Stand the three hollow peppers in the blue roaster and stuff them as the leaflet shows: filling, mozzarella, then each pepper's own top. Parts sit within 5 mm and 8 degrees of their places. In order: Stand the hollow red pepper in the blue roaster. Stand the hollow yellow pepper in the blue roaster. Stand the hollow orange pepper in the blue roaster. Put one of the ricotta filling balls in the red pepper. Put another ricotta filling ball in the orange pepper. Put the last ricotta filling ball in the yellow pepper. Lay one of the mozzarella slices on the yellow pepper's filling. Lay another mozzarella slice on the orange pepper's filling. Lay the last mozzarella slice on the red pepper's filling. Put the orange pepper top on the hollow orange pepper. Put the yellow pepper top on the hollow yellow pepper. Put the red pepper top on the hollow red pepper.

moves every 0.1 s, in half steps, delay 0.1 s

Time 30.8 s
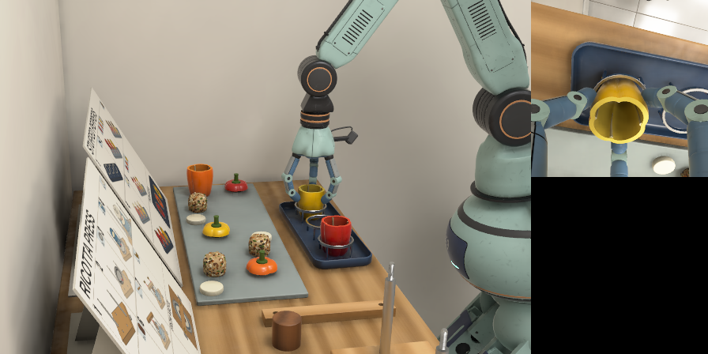C519 R528638618500600500488500401051t500466646i529516646m471516646e585510622

Rt500495500i505503500m495503500
Rt500494500i506503500m494503500
Rt500496500m496502500
hold
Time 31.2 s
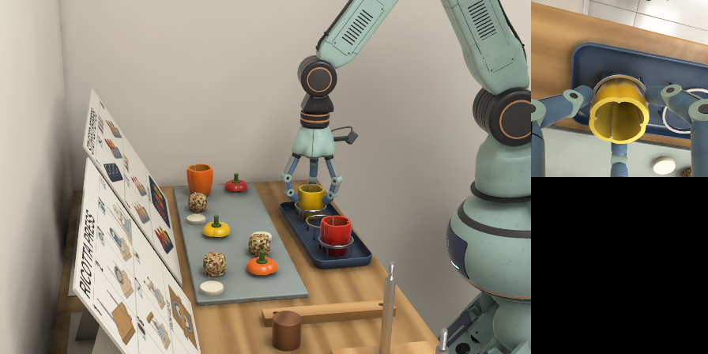C519 R528638618500600500488500401061t500461646i533519646m467519646e585510622

hold
Rm500501500
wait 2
R500476500t500497500i503502500m497502500
R494454503
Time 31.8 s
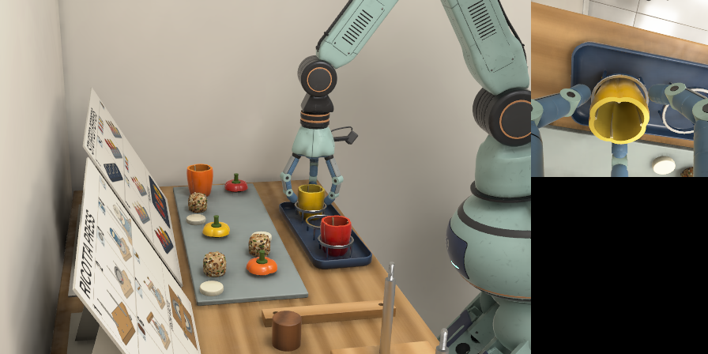C519 R528637618500600500488500401065t500459646i536520646m465520646e585510622

R470454514500504500500
R441462526500506500500
R420476535500508498500
R412484538500510500500
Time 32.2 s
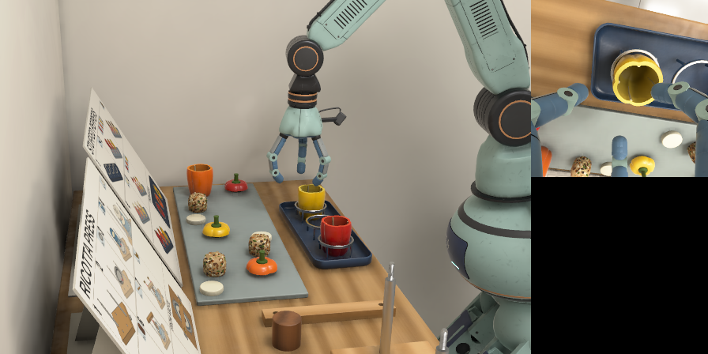C519 R519627622500600500485500401071t500456646i538522646m462522646e587509623

R410490538500510500500
R410492538500508500500
R409492541500508502500
R409492541500510502500
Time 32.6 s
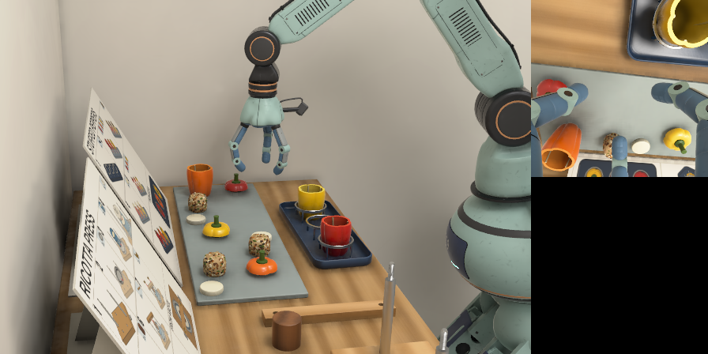C519 R499625631501600499478500402071t500456646i538522646m462522646e574516625

R408492539500510502500
R410492538500510502500
R412492536500510502500
R420494535500508502500
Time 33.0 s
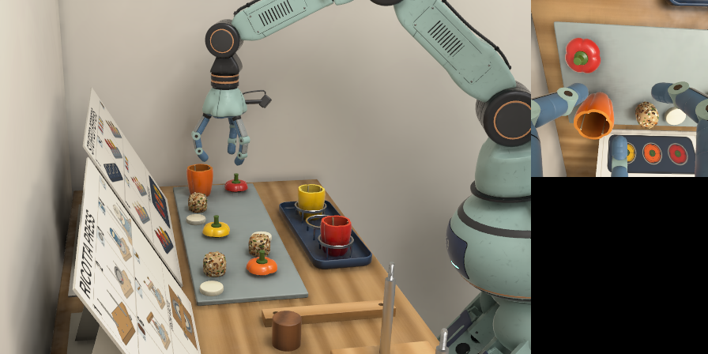C519 R479623640500600499471500404071t500456646i538522646m462522646e561528629

R429494530500508502500
R445496524
R471498512502502502500
R492500503
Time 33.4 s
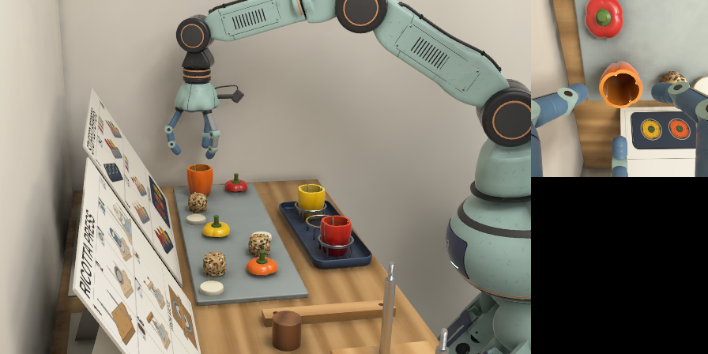C519 R465622646500600500466500406071t500456646i538522646m462522646e550542633

hold
R500500500
R500500500500498500500
R502502500500486500500
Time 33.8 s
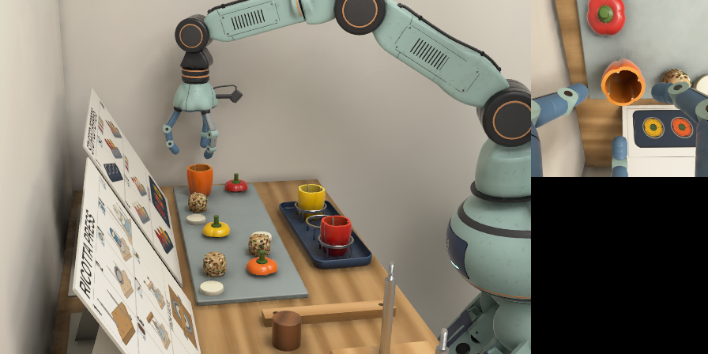C519 R465622646500600500466500406071t500456646i538522646m462522646e550542633

R504506499500474500500
R506510499500470500500
R506512497500468500500
R506514497500468500500
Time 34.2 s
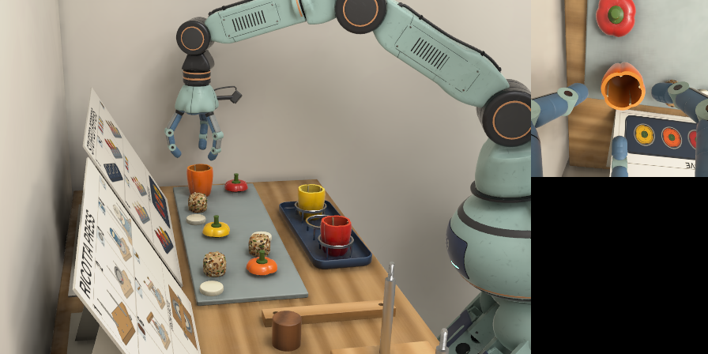C519 R466624646500600500488500401071t500456646i538522646m462522646e550542633

R506522497500468500500
R506536499500474500500t500504500i495497500m505497500
R504548499500482500500t500502500i498499500m502499500
R502544500t500503500i496498500m504497500
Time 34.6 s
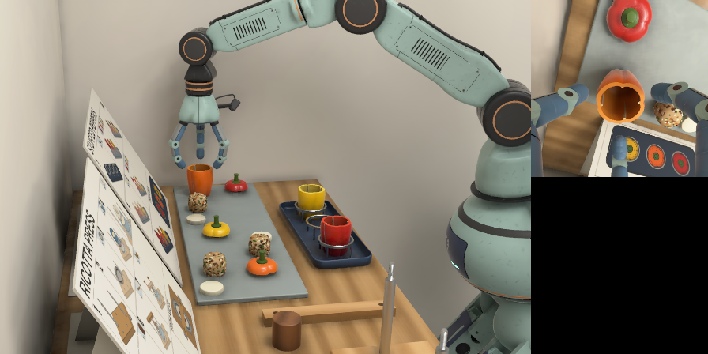C519 R467630645500600500506500400068t500458646i537521646m464521646e550542633

R502536500500498500500t500500501i500500501m499500500
R500518500
Rt500499500i501500500
hold
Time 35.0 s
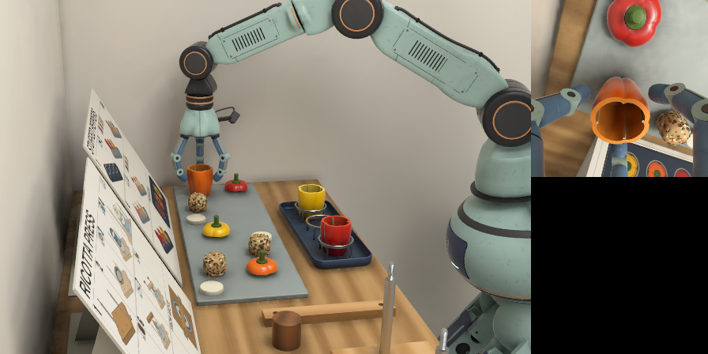C519 R467636645500600500509500400067t500458647i536520647m464521646e548544633

Rt500508500i491495500m510495501
Rt500503500i497498500m502499500
Rt500506499i493496499m507496499
Rt500506500i495497500m505497500
Rt500505500m504498500
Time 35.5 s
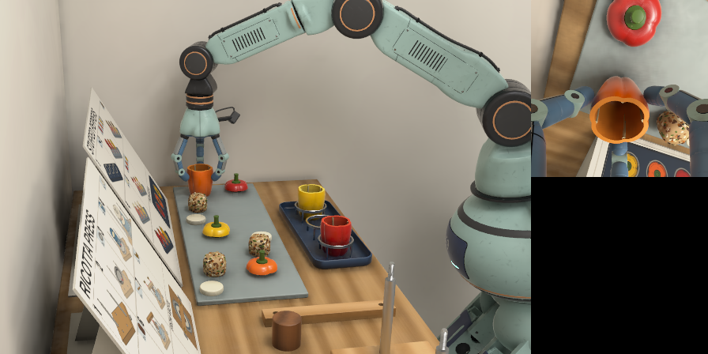C519 R467636645500600500509500400056t500464646i531517646m469518646e548544633

Rt500501500i498499500m501500500
Rt500503499i494497498m505497498
Rt500507497i489494496m510494496
Rt500508497i488494495m512493496
Ri489494496
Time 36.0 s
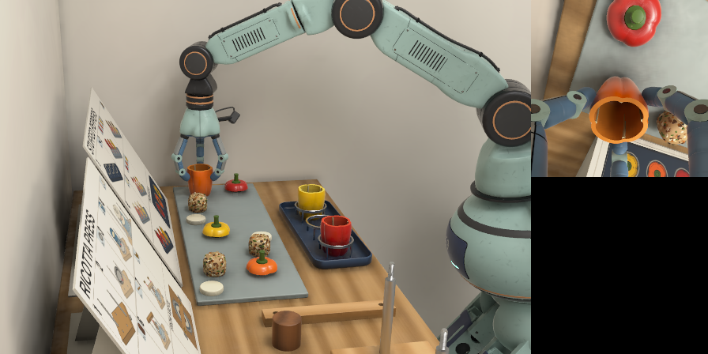C519 R467636645500600500509500400052t500466646i529516646m470517646e548544633

hold
Ri490495497
Rm510494497
R503488495
R513468490
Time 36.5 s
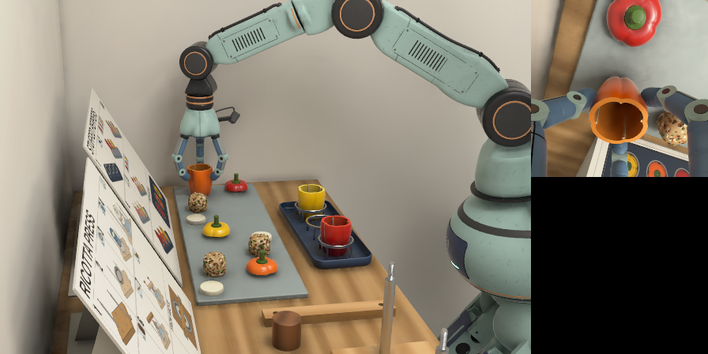C519 R467636645500600500509500400051t500466646i529516646m470517646e549544633

R529454478
R547450463
R562452453
R570458448
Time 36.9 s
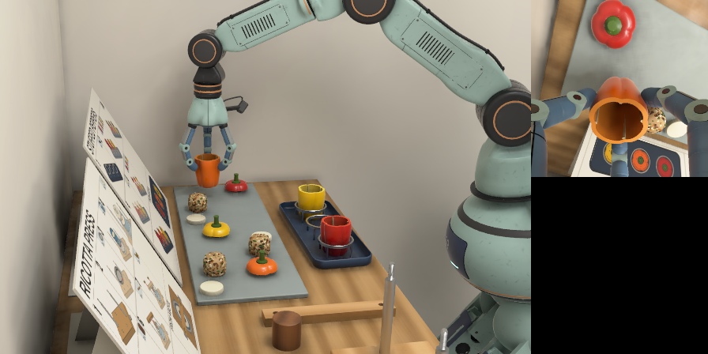C519 R475626639500600500509500400051t500466646i529516646m470517646e558531629

R575464443500502498500
R577468443500506498500
R579474441500508498500
R581482441500512498500
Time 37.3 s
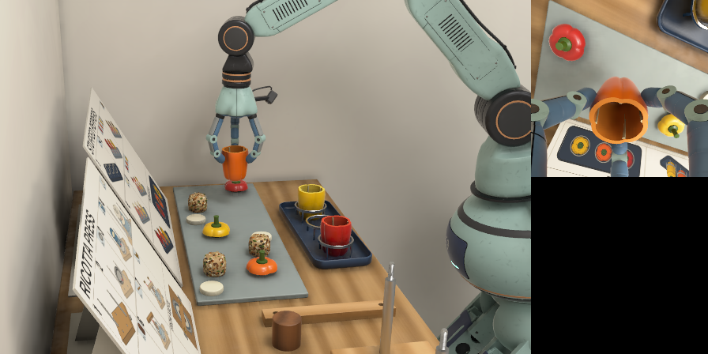C519 R490619628499600500506500400051t500466646i529516646m470517646e569520625

R581488441498518498500
R580496439498520498500
R582504438500522498500
R580514439500524498500
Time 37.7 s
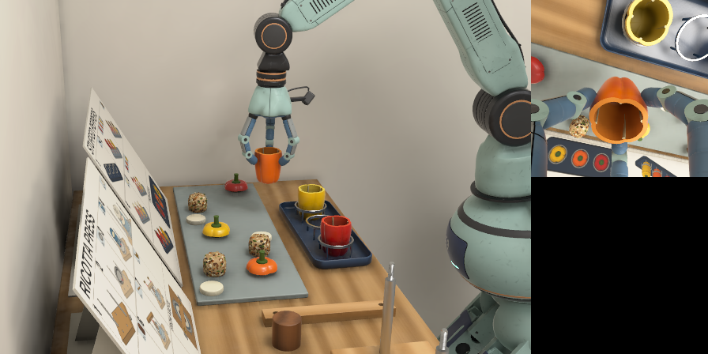C519 R507617615499600500495500400051t500466646i529516646m470517646e583511621

R577522441500524498500
R571530446498522498500
R562534453498520498500
R550532465500516498500
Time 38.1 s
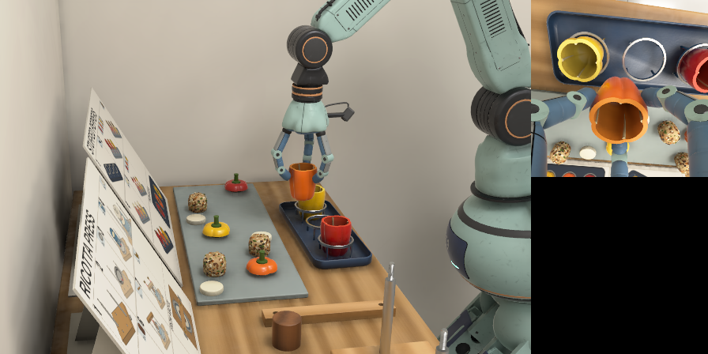C519 R524622602499600500477500403051t500466646i529516646m470517646e592507618

R533524475500512498500
hold
R504502497
hold
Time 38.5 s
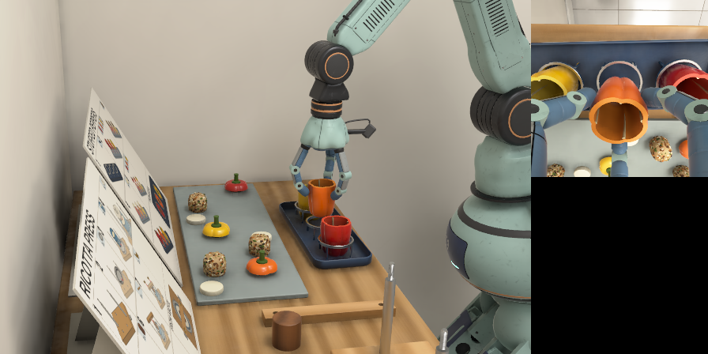C519 R531627596500600500468500405051t500466646i529516646m470517646e593506617

hold
R504514501
R508532503
R506540503
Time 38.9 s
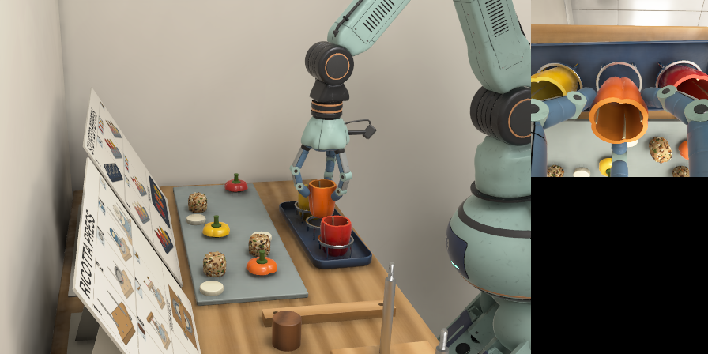C519 R532629597500600500468500405051t500466646i529516646m470517646e592507617

R502538502
R500530500
R500524500i490496497m510493497
hold
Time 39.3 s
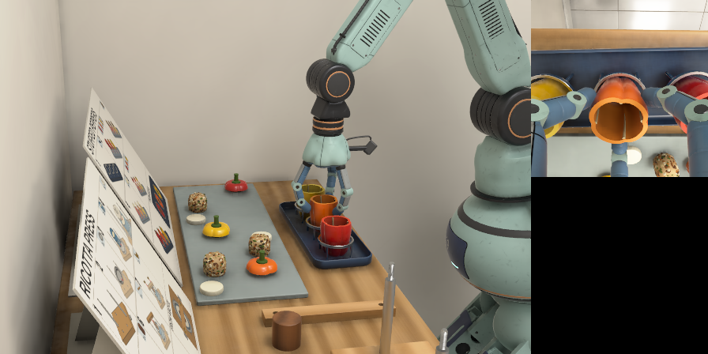C519 R533636597500600500468500405051t500466646i529516646m470517646e588509615

R500504500
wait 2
Rt500505499i493496498m508495498
Rt500502499i497499499m503498499
Rt500499500i501501500m499501500
Rt500497500i503502500m497502500
Rt500495500i504502500m496502500
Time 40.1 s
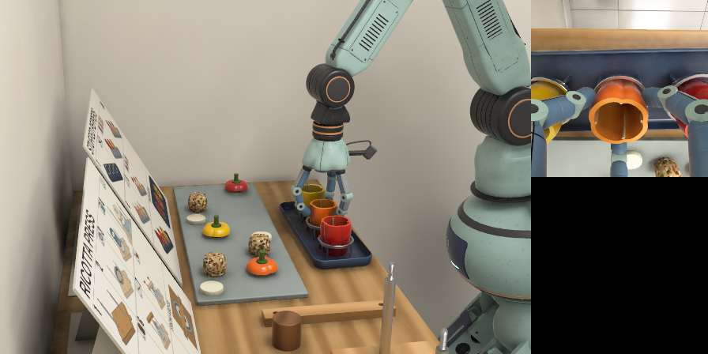C519 R533638597500600500468500405054t500464646i530517646m469517646e587509615

Ri503502500
Rt500498500i503502500m498502500
Rt500499500i503502500m498501500
Rm499501500
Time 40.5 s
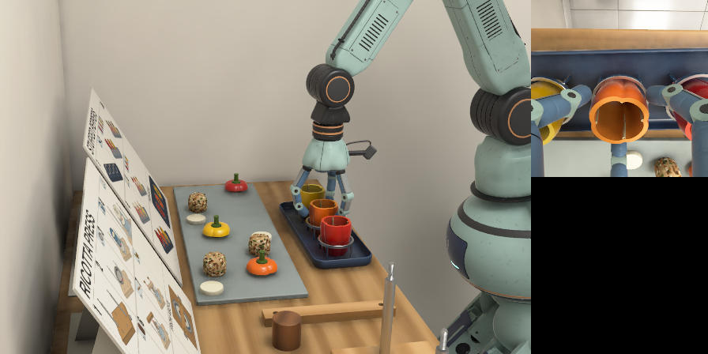C519 R533638597500600500468500405063t500460646i534520646m466519646e587509615

hold
hold
R500476500
R495452495t500499501
R476454475
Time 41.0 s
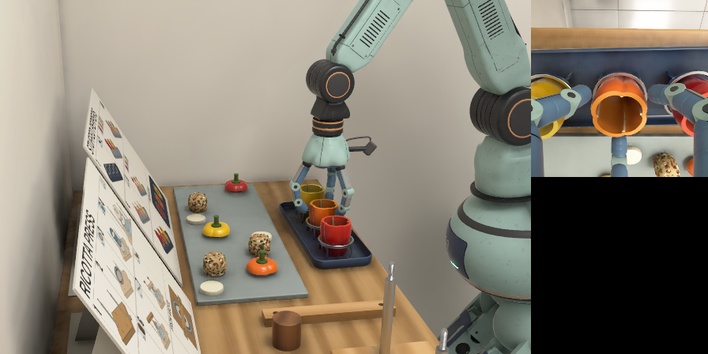C519 R532633596500600500468500405064t500460646i535520646m465520646e590508616

R451466454t500504500i496498500m504498500
R433482438t500505500
R426492431t500505500
R428498431t500503500i497498500m503499500
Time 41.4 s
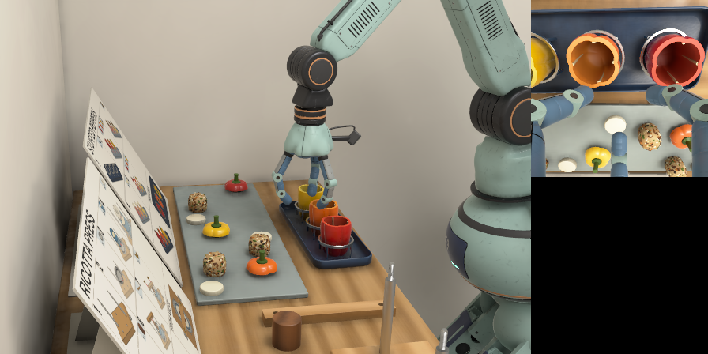C519 R521628586500600500468500405058t500463646i532519646m468518646e586510613

R428498433t500506498i493495498m508496498
R426498431498498502500t500501500i499499500m501500500
R426500429t500499501
R426500431t500497501
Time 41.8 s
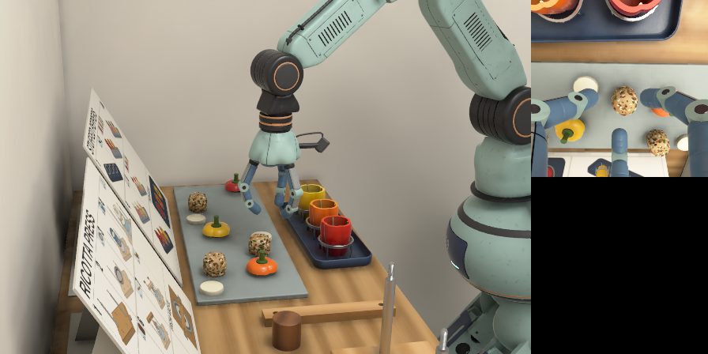C519 R505627571500600500469500405049t500467646i528516645m472516645e574519605

R426500431m498501501
R431500435
R435500438
R444500447
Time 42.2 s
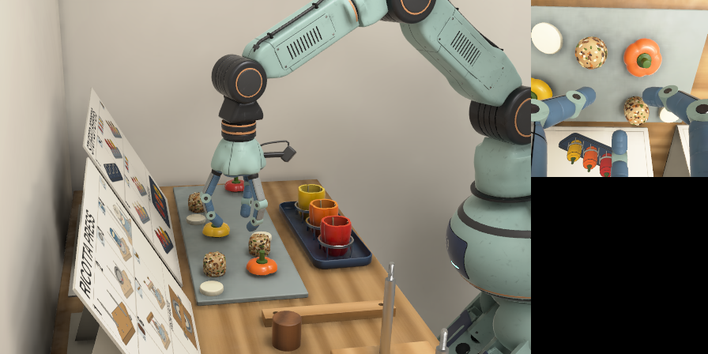C519 R489627556500600500469500405054t500464647i530517646m469518647e562532595

R456500458
R475500477
R491500493
hold
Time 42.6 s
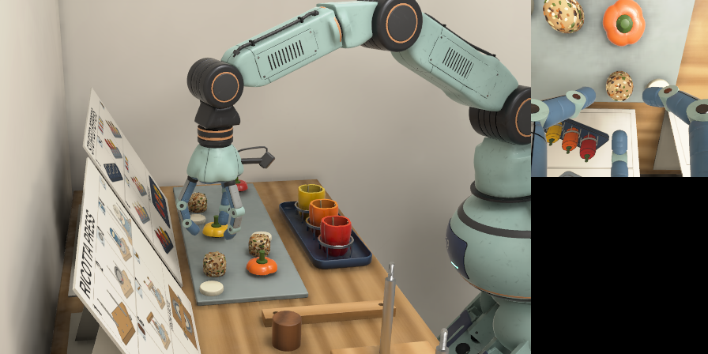C519 R481627549500600500469500405054t500464647i530517646m469518647e556544589

hold
R500522500t500501500
R500544500t500504499i496498499m505497498
R498554500t500504500i498499501m503498500
